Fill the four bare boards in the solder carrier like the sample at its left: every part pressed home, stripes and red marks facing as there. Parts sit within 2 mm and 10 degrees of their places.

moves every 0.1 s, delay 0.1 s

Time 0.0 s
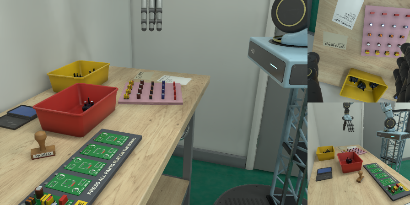C523 R499538566500600500498500400153t500408676i530590678m500590678r470590678e585402524

hold
Ri500503499r500503499
Ri500513494r500513494
Ri500520490r500520490
Ri500527483r500527483
Ri500521485r500521485
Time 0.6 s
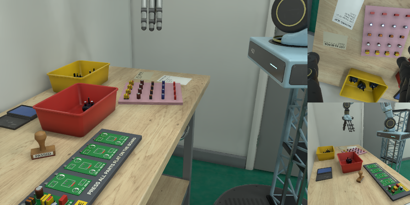C523 R499538566500600500498500400153t500408676i530606671m500590678r470606671e585402524

Ri500513490r500513490
Ri500507494r500507494
hold
hold
R500501498t500504500m500497500
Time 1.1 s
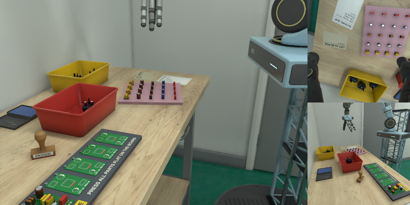C523 R499538566500600500498500400153t500407676i530624657m500590678r470624657e585402524

R500503495t500507500m500493500
R499507488t500510500m500490500
R498512481t500510499m500490499
R497517473t500509499m500490499
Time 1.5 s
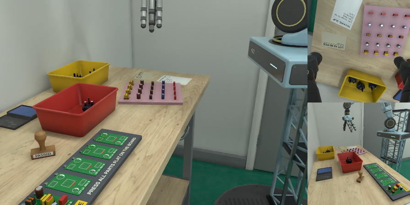C523 R499539563500600500498500400145t500415676i530625657m500582679r470625657e585402523

R497521466499500500500t500508500m500490500
R497523461t500507500m500490500
R497524459t500507500m500490500
R497525459499501500500t500507500m500489500
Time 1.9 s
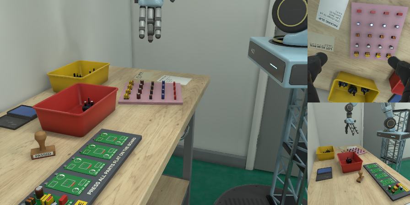C523 R497548549500600499498499400121t500425676i530625657m500569678r470625657e581403521

R497525459t500507500m500489500
R497527459t500508499m500489500
R496530459t500508500m500489500
R496530460499500500500t500509500m500489500
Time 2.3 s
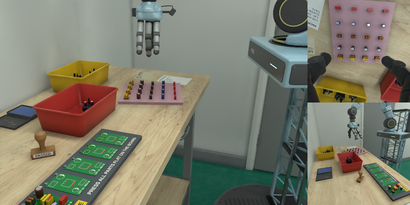C523 R496559531500600499496499400100t500433676i530625657m500556678r470625657e574405519

R497528461t500509500m500489500
R497522465t500509500m500488500
R498514471499500501500t500509500m500488500
R499507480t500509500m500488500
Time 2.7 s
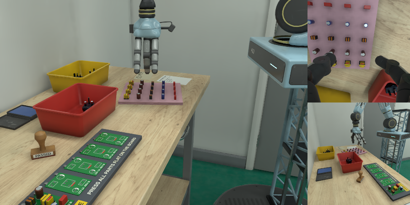C523 R494571515500600499496499400076t500443676i530625657m500542678r470625657e563409516

R499502488t500510500m500489500
R499501494t500511500m500489500
Rt500511500m500494500
Rt500512500m500495500
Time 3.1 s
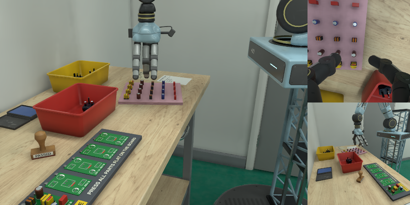C523 R494574508500600498496498400052t500454676i530625657m500528678r470625657e561410514

R500499500t500512500m500496500
Rt500512500
Rt500512500
Rt500504499i500499501m500493498r500499501
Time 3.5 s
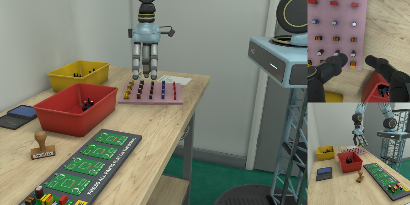C523 R494573508500600498496498400032t500467676i530625657m500523678r470625657e561410514

Rt500508497i500493506m500485495r500493506
Rt500503500i500500501m500501501r500500501
Rt500504499i500501500m500499500r500501500
Rt500500501i500504497m500508502r500504497
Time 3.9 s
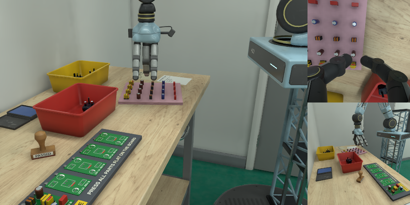C523 R494573508500600498496498400015t500476675i530621660m500514676r470621660e561410514

Rt500500501m500505501
hold
hold
hold
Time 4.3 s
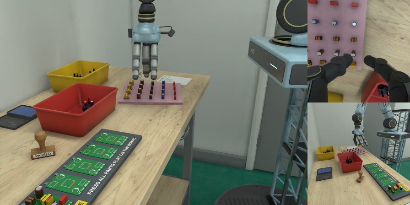C523 R494573508500600498496498400023t500476676i530625657m500521678r470625657e561410514

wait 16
R501503501
R502507502
R503513503
R504518504
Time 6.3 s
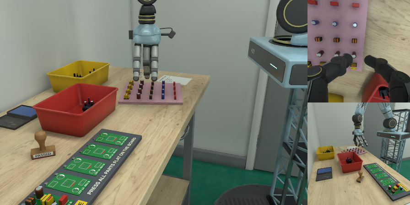C523 R494576509500600498496498400023t500476676i530625657m500521678r470625657e560410515

R506525506
R506530507
R504533504
R501532501
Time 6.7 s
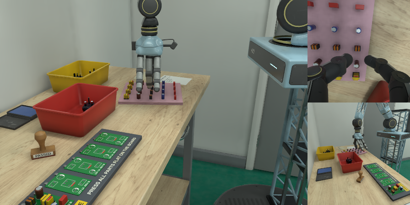C523 R497587511500600497496497400023t500476676i530625657m500521678r470625657e553415517

R500524499
R500516500
R500510500
R500507500
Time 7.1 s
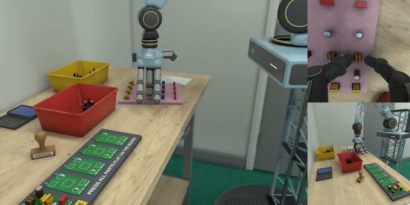C523 R497597511500600498496498400023t500476676i530625657m500521678r470625657e544421518

R500504500
hold
hold
R500500500
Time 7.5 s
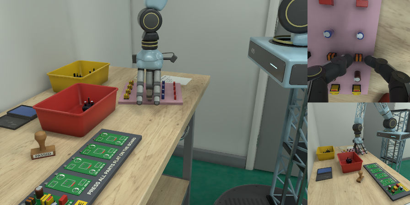C523 R497598511500600498496498400022t500477675i530625657m500521678r470625657e543422517

R500498500
hold
hold
hold
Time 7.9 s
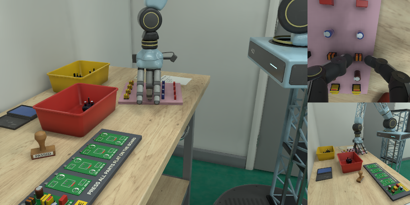C523 R497597511500600498496498400022t500476676i530625657m500521678r470625657e544422518

Rt500502500m500499500
Rt500505500m500496500
Rt500505500
Rt500505500m500495500
Rt500505500m500495500
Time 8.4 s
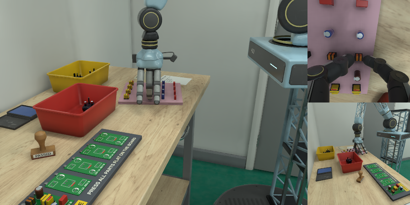C523 R497597511500600498496498400015t500480676i530625657m500518678r470625657e544422518

Rt500501500m500499500
Rt500503498i500498502m500495498r500498502
Rt500505498i500494505m500493497r500494505
Rt500506498i500492507m500492497r500492507
Ri500492506r500492506
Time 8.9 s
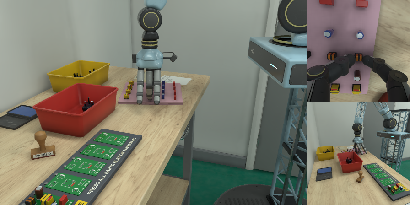C523 R497597511500600498496498400012t500481676i530623659m500517678r470623659e544422518

Ri500492506r500492506
Ri500493505r500493505
Ri500492505r500492505
R500498500
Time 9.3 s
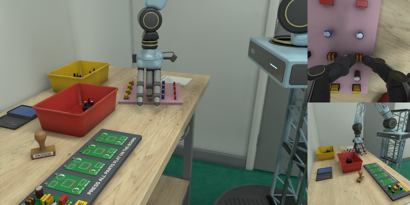C523 R497597511500600498496498400012t500482676i530613667m500517678r470613667e544422518

R500495500i500494504r500494504
R501489500i500494503r500494503
R500484499
R498480496
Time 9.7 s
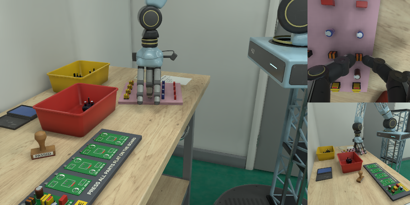C523 R497595511500600498496498400012t500482676i530605672m500517678r470605672e546420518

R496480491500501500500i500498501r500498501
R492484483500502500500
R488489473500503500500
R484493463500504499500
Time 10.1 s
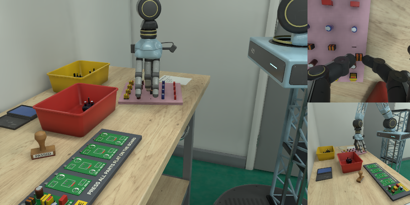C523 R495587507499600498495498400012t500482676i530601673m500517678r470601673e551416515

R481495457500504499500
R479497453500504500500
R478498451500505501500
R478499450500505500500
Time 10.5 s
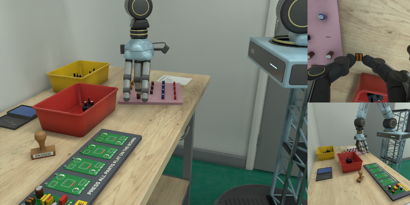C523 R487584489500600498489498401012t500482676i530600674m500517678r470600674e547417504

R478500450499505500500
R477500451499505500500
R478500451500505501500
R478501450500505501500
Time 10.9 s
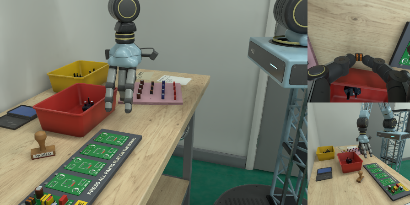C523 R477584467500600498481498402012t500482676i530600674m500517678r470600674e540420492

R478502450500505500500
R478505453500505500500
R479506455500505501500
R483506461499504501500
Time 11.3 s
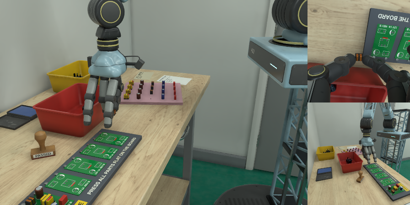C523 R467585446500600499473499404012t500482676i530600674m500517678r470600674e534427479

R487506469499503501500
R491505481e495509484
R495503488500501500500e498505488
Re499502495
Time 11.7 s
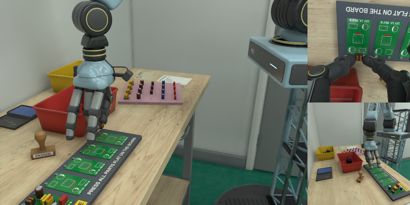C523 R461588432500600498468498405012t500482676i530600674m500517678r470600674e530432470

R499500499
hold
R500500500
R500501501
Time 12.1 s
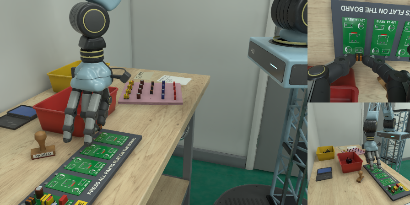C523 R461588430500600498468498405012t500482676i530600674m500517678r470600674e530433468

R500506501498501500500
R500511500497501500500
R500513500
R500511499499500500500
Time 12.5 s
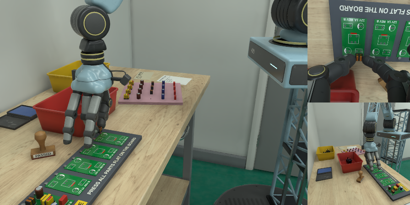C523 R461591431500600496467496406012t500482676i530600674m500517678r470600674e528434470

R500509499
R500507501
R500504501
hold
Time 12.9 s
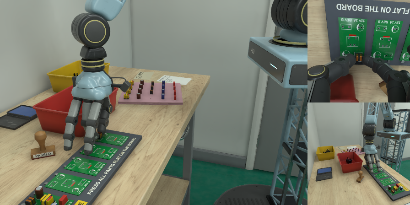C523 R460595430500600495467496406012t500482676i530600674m500517678r470600674e526437469

hold
R500501500t500507498i500501499m500489496r500501499
R500502500t500514495i500503498m500479491r500503498
R500504500t500521491i500501499m500468484r500501499
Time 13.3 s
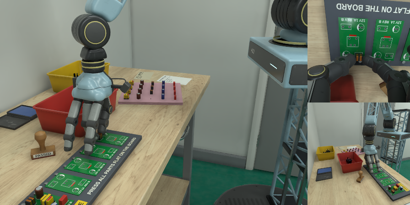C523 R460596430500600495467496406012t500482676i530600673m500517678r470600673e526437469

R500506500t500522490i500498502m500466483r500498502
R500507500i500495503r500495503
R500508499i500495503r500495503
Ri500496502r500496502
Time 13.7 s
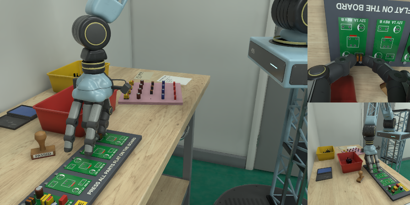C523 R461596431499600496467496406009t500484675i530600674m500516677r470600674e525437469

R500507499t500521490i500497501m500467483r500497501
R500503499
R500499499
R500498499
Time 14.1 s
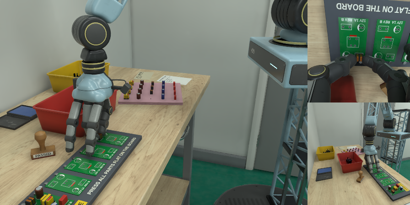C523 R461596431500600496467496406009t500484675i530595676m500516677r470595676e525437469

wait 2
Rt500511496m500482493
R500500500t500501500m500499500
Rt500499500m500501500
hold
R500499500t500500499m500500499
R500497500t500500499m500501499
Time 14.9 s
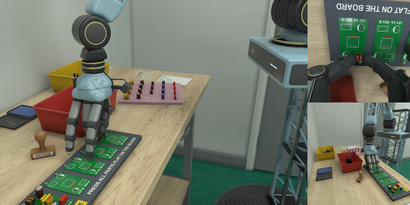C523 R461596431500600495467495406014t500481676i530595676m500518678r470595676e525437469

R500492500t500499499
R501488500m500501500
R503484504500498500500t500498500i500505497r500505497
R506483509500495500500i500516492r500516492
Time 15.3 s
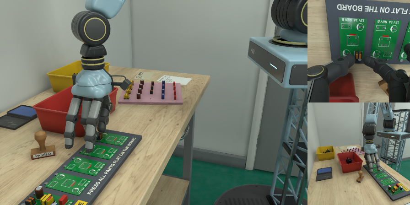C523 R461593430499600495467495406015t500480675i530595676m500519677r470595676e527435470

R511486516500490500500t500498501i500517490m500501501r500517490
R517491523500484500500i500516490r500516490
R524495532500479500500i500515489r500515489
R529496538501475500500
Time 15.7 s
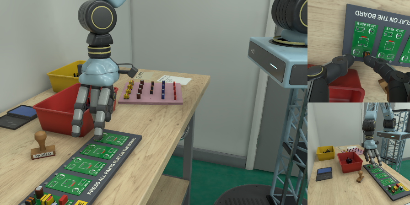C523 R465587437500600495482495402018t500479676i530612666m500520678r470612666e531429477

R531497542501472500500i500507494r500507494
R532498543501471499500
R533500544500471499500
R533500544500471500500
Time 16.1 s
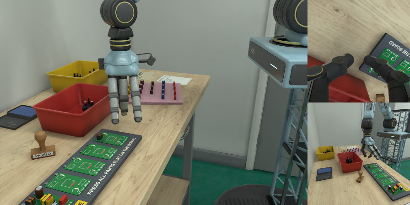C523 R479586454501600497523496403019t500478676i530624658m500520678r470624658e537423491

R533500543501471500500
R532500543501472500500
R533500543501472499500
R533500544500471500500
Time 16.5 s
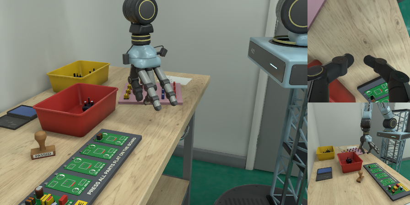C523 R493586473502600498562497422019t500478676i530624657m500520678r470624657e545418506

R533502543500471500500
R533504543501471500500
R531506542501472500500
R530508539500474500500
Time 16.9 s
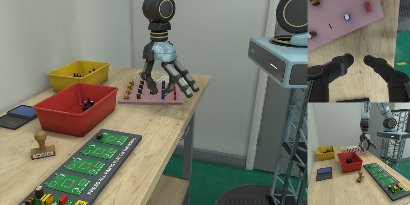C523 R508587493502600499590498456019t500478676i530624657m500520678r470624657e554415519

R526509534500478500500
R520509527500483500500
R513507518501488499500
R508504511501493499500
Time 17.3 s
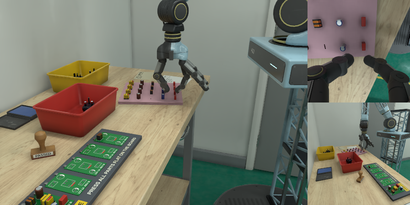C523 R519590507501600499599499489019t500478676i530624657m500520678r470624657e560415530

R504502504501497500500
hold
hold
hold
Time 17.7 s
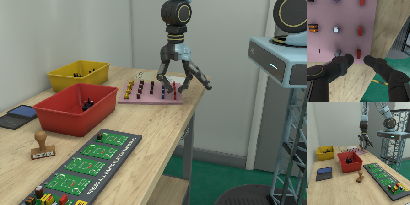C523 R521592510502600500600498496019t500478676i530624657m500520678r470624657e560415531

R500505499
R501510498500499500500
R501512498
R501510499
